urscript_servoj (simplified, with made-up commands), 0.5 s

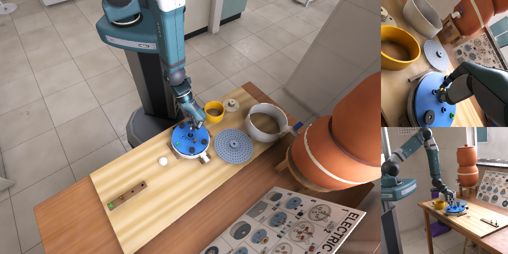R joints -51 48 129 -36 -19, 337 353 89, 18 -8 -98, 40 92 0, 2, tips 15 34 124, 16 57 126, 7 45 64. Torso joints 728. Base. Camera 732 419 748, -51 -10 -86, -23 97 2
servoj([-0.8969, 0.8454, 2.2494, -0.6236, -0.3270])
rq_move(250)
set_thumb([0.015, 0.034, 0.124])
set_index([0.016, 0.057, 0.126])
set_middle([0.007, 0.045, 0.064])
set_torso([0.728])
set_base([0.000, 0.000, 0.0000])

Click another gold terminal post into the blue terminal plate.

servoj([-0.8992, 0.8833, 2.2290, -0.6413, -0.3252])
rq_move(255)
set_thumb([0.015, 0.040, 0.123])
set_index([0.017, 0.050, 0.123])
